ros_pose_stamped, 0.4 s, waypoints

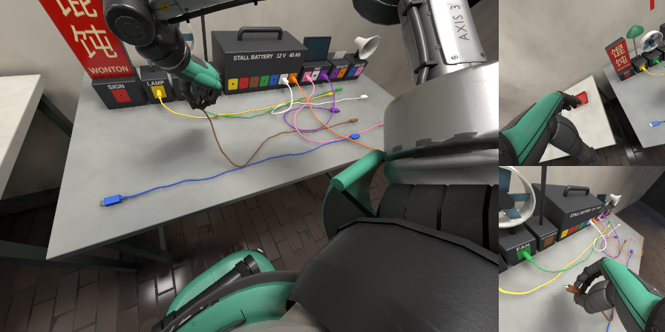R 514 -169 115, 16 9 -98, 8 -99 -8, 6, tips 14 35 125, 24 56 125, 6 56 125, -10 43 56, -22 42 51. L 411 259 439, 0 0 -100, -100 0 0, 96, tips 15 12 123, 21 -106 124, 4 -106 125, -13 -107 122, -28 -104 102. Base. Head -34 46. Camera 155 -46 387, 41 -39 -82, -55 -82 12
right_pose: {position: {x: 0.5141, y: -0.1693, z: 0.1150}, orientation: {x: -0.995, y: -0.038, z: -0.083, w: 0.041}}
right_gripper: {position: 0.0063}
right_thumb: {thumb_x: 0.0140, thumb_y: 0.0347, thumb_z: 0.1245}
right_index: {index_x: 0.0245, index_y: 0.0559, index_z: 0.1252}
right_middle: {middle_x: 0.0064, middle_y: 0.0559, middle_z: 0.1255}
right_ring: {ring_x: -0.0100, ring_y: 0.0432, ring_z: 0.0557}
right_little: {little_x: -0.0218, little_y: 0.0420, little_z: 0.0509}
left_pose: {position: {x: 0.4109, y: 0.2594, z: 0.4390}, orientation: {x: -0.707, y: 0.707, z: 0.000, w: 0.001}}
left_gripper: {position: 0.0960}
left_thumb: {thumb_x: 0.0150, thumb_y: 0.0120, thumb_z: 0.1231}
left_index: {index_x: 0.0211, index_y: -0.1057, index_z: 0.1242}
left_middle: {middle_x: 0.0040, middle_y: -0.1062, middle_z: 0.1253}
left_ring: {ring_x: -0.0125, ring_y: -0.1069, ring_z: 0.1215}
left_little: {little_x: -0.0281, little_y: -0.1044, little_z: 0.1022}
base: {forward: 0.0000, left: 0.0000, turn_left: 0.000}
head: {pan: -0.601, tilt: 0.801}

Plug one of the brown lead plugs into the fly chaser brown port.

right_pose: {position: {x: 0.5431, y: -0.2497, z: 0.0685}, orientation: {x: -0.981, y: 0.157, z: -0.063, w: 0.096}}
right_gripper: {position: 0.0000}
right_thumb: {thumb_x: 0.0170, thumb_y: 0.0529, thumb_z: 0.1181}
right_index: {index_x: 0.0218, index_y: 0.0471, index_z: 0.1219}
right_middle: {middle_x: 0.0056, middle_y: 0.0475, middle_z: 0.1213}
right_ring: {ring_x: -0.0104, ring_y: 0.0428, ring_z: 0.0558}
right_little: {little_x: -0.0214, little_y: 0.0420, little_z: 0.0510}
left_pose: {position: {x: 0.4106, y: 0.2593, z: 0.4393}, orientation: {x: -0.707, y: 0.707, z: 0.001, w: 0.001}}
base: {forward: 0.0000, left: 0.0001, turn_left: 0.000}
